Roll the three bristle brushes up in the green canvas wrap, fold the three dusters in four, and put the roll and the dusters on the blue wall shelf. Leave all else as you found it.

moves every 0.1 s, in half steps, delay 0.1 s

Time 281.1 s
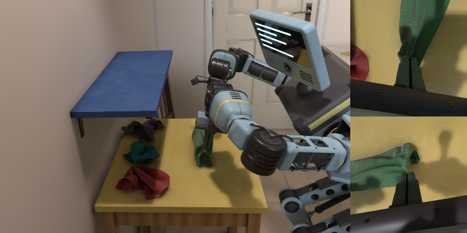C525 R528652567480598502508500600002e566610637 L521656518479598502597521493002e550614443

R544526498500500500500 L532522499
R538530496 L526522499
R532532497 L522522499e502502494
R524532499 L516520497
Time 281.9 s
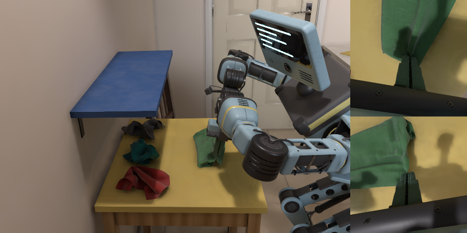C525 R540662567480598502508500600002e567614641 L530664518479598502598521493002e550616440

hold
R500500498
R500502498 L500500500
R504506500 L502504500
R508510500500500496500 L504508500500500498500
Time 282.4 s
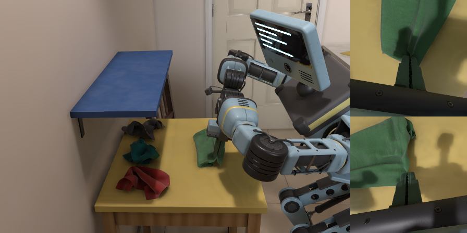C525 R540662566480598502508500600002e567614641 L530664518479598502598521493002e550616440

R514516499500500494500 L506512498
R518520499500500492500 L508516498500500496500
R520522499500500492500 L510518500500500496500
R520524499500500492500 L512520500500500496500
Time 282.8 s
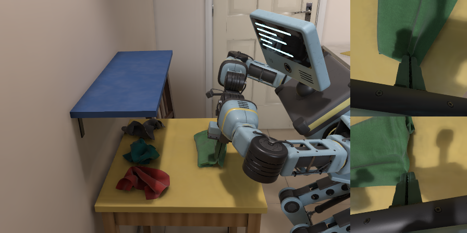C525 R543665566483599501508500600002e567616641 L531666518481598502598519493002e550618440

R520524501500500492500 L510520500500500494500
R520522501500500492500 L510518500500500494500
R516516499500500492500 L508514500500500496500
R510510500 L506510500
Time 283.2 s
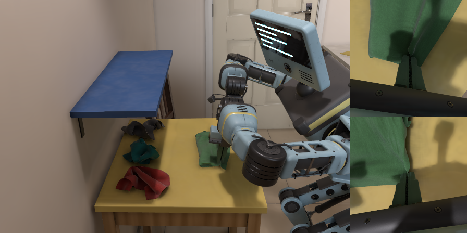C525 R548671566490599501508500600002e566619642 L534671518485599501599515493002e549620440

R504506500 L502504500500500498500
hold
hold
hold
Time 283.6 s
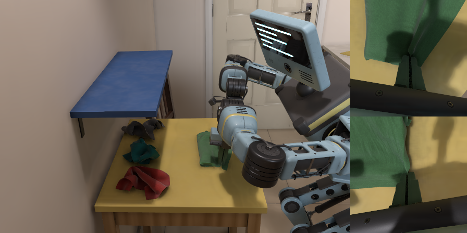C525 R548672566491600501508500600002e566620642 L534672518486599501599514493002e549621440

R500500504500500500510 L502500498500500500510
R500500508500500500514 L506502498500500500516
R502500510 L508502500
R502502510 L508500500
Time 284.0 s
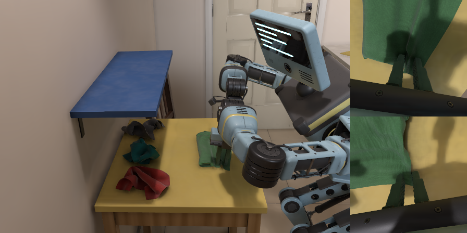C525 R549672567491600501508500600016e567620643 L535672517486599501599514493018e549621439

R500502506 L506500500
L502500500
hold
hold
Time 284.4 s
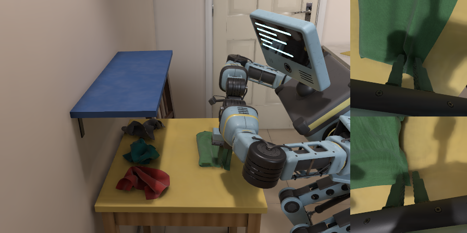C525 R549672568491600501508500600016e567620644 L536672517486599501599514493018e549621439

R500500512 L510500500498500498500
R501498522500500500506 L518498499498500496505
R501488524498508498500e517492519 L516488499500500494500
R499476516498516498507e515482515 L508476498500500494509
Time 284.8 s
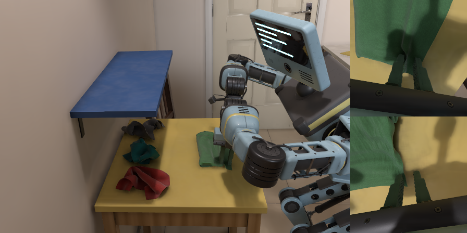C525 R549672571491600501508500600022e569620646 L538672517488599501599512492023e549621440

R492466510498526498500 L502468494500500494500
R488464506498532496505 L498466494500500496504
R484468503498536496500 L494470496500500496500
R482476499498536498504 L490478496500500496505e504484498
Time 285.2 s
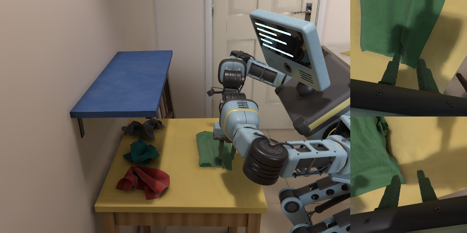C525 R546664573494600501532501595032e571616647 L538664516492600501599508493031e550618439

R478484499498536498500 L486482497
R474486501498536498504 L482484497500500498504
R474488501498536498500 L480488499
R474490499496536498504 L478490499500500496504
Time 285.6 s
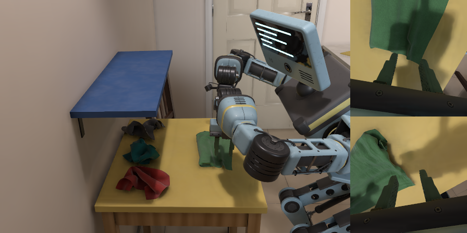C525 R542661573495600501553502585040e570615645 L535661516494600500600506492040e551616439

R474494499498536498500e496492490 L480494499
R474496499498536498504e496490488 L482496499500500498504
R476496499498536500500e496494490 L482498499498500498500
R476500499498536500503e496494490 L484500499498500498503
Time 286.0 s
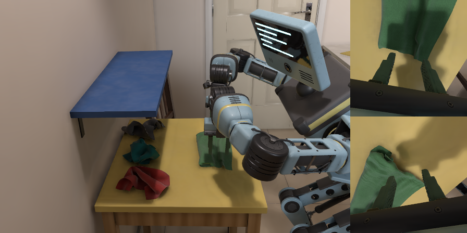C525 R536660573497600500574502567048e569613643 L531660515496600500600504492048e550616440

R476498497498536498500 L484498499500500498500
R478500497498536498504 L484500499500500498504
R476502499500536498500 L484500499
R476500499500536498503 L486500499500500498503
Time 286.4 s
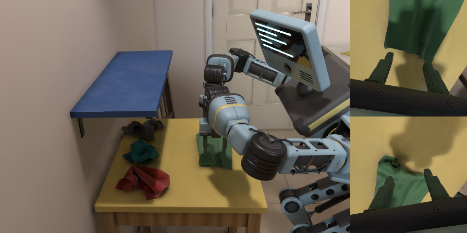C525 R531660573498600500591502542055e567612640 L527660515498600500600502492055e549616442

R478500497500536498500 L486500499
R478500497498536500504 L486500499500500498504
R478500497498536500500 L484500499
R478500497500536498500 L486502501
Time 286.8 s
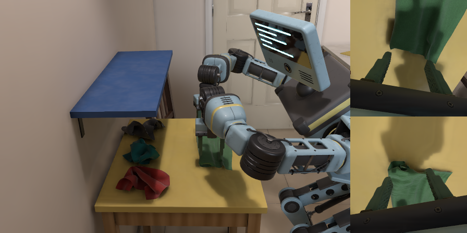C525 R526660572499600500599501516062e566612638 L524660515499600500600501492062e549617443

R480500497500532498500 L488502500
R482500499498526498503 L490500500500500498503
R488500498498520500500 L492498500
R492500498500512500500 L494500500
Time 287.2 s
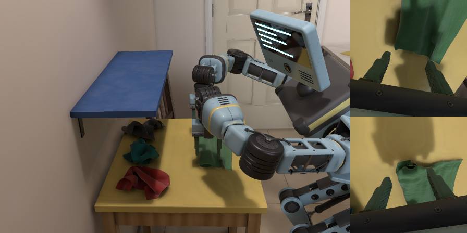C525 R522660572500600500600500495065e565612636 L521660515500600500600500492065e549617444

R496500498500506500500
hold
hold
hold
R500506502 L498506502
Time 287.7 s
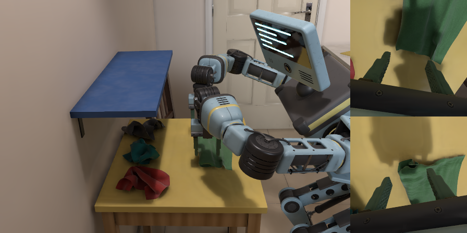C525 R522660572500600500600500493065e564612635 L521660515500600500600500492065e548617444

R500512502 L498512502
R500522502e500502502 L498522504
R500528502 L496526504
R500530502 L498530504
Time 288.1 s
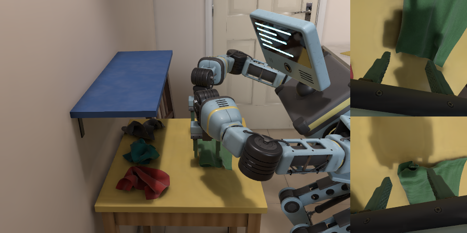C525 R522663572500600500600500493065e564612636 L520663515500600500600500492065e548619444

R500530502 L498532502
R498530500 L498530500
R498530500 L498528498
R500524500 L500522500
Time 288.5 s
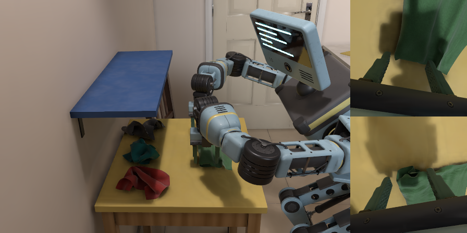C525 R521670572500600499600500493065e564615636 L520670516500600500600500492065e547622444

R500514500 L500516500
R500506500 L500508500
hold
hold
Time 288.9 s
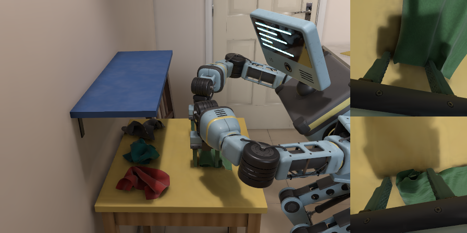C525 R521672572500600500600500493065e564617637 L520672516500600500600500492065e547624444

hold
R500502500 L500502500
R500506500 L500506500
R500508500 L500508500
R500508500 L500508500
R498506500
